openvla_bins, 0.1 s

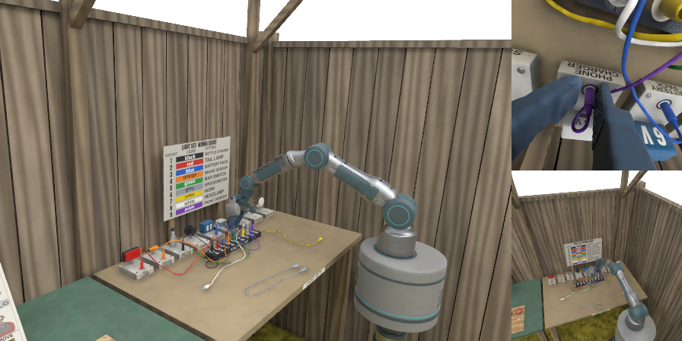R -124 277 1965, -37 88 30, -56 5 -83, 20. Base. Camera 1619, 5 -97 -23

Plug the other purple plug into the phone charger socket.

130 124 126 128 127 128 58 128 128 128
